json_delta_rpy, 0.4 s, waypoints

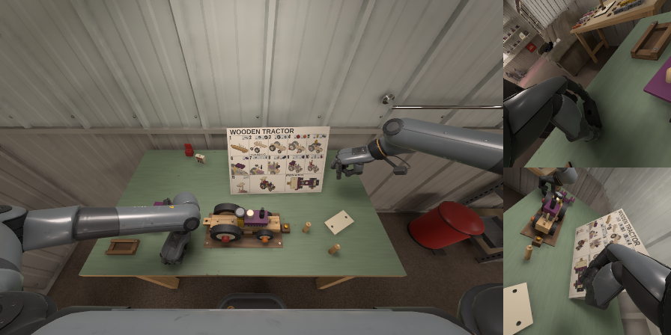R 523 -322 1014, 0 0 -100, 34 94 0, 0, tips 24 44 81, 23 47 124, 6 44 75, -13 40 67. L 301 266 836, 0 3 -100, 92 -38 -1, 33, tips 16 -10 124, 26 -76 125, 6 -44 71, -13 -40 62. Base. Head 0 50. Camera 127 0 1528, 64 0 -77, 0 -100 0

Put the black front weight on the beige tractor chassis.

{"right": {"position": {"x": -0.1, "y": 0.1, "z": 0.2}, "thumb": {"thumb_x": -0.3, "thumb_y": -0.5, "thumb_z": -0.6}, "index": {"index_x": 0.0, "index_y": -0.8, "index_z": -0.3}, "middle": {"middle_x": 0.0, "middle_y": 0.4, "middle_z": 0.3}, "ring": {"ring_x": 0.1, "ring_y": -0.7, "ring_z": 0.2}}, "left": {"position": {"x": -1.3, "y": -2.2, "z": 12.6}, "rotation": {"roll": 0.0, "pitch": 0.4, "yaw": 0.0}, "grip": 0.19, "thumb": {"thumb_x": 2.4, "thumb_y": -21.5, "thumb_z": -2.9}, "index": {"index_x": -1.0, "index_y": 19.0, "index_z": -4.0}, "middle": {"middle_x": 0.0, "middle_y": 0.0, "middle_z": -4.9}, "ring": {"ring_x": 0.0, "ring_y": -1.0, "ring_z": -4.9}}, "base": {"forward": 0.1, "left": 0.0, "turn_left": 0.0}, "head": {"pan": 0.0, "tilt": 0.1}}
